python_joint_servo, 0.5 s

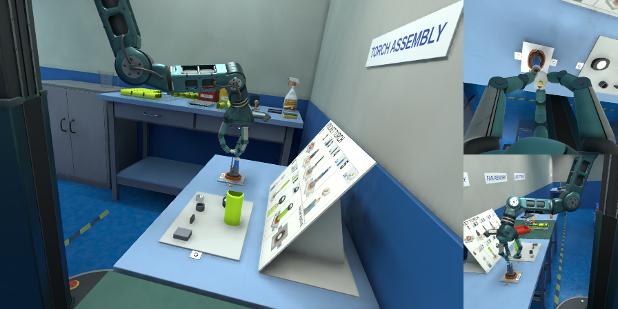R joints 9 11 87 30 -74 128, 489 -15 115, -3 -2 -100, -75 -66 3, 26, tips 0 -21 152, 19 11 152, -18 11 151. Torso joints 838. Base. Camera 197 -768 361, 34 89 -31, 94 -32 11
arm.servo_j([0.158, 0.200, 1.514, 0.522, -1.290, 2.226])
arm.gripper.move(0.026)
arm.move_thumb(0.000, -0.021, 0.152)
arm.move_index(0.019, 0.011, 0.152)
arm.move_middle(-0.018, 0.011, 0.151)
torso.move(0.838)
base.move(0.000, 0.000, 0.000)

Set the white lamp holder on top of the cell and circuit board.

arm.servo_j([0.134, 0.211, 1.498, 0.518, -1.272, 2.244])
arm.gripper.move(0.011)
arm.move_thumb(0.000, -0.014, 0.150)
arm.move_index(0.010, 0.004, 0.148)
arm.move_middle(-0.012, 0.007, 0.149)
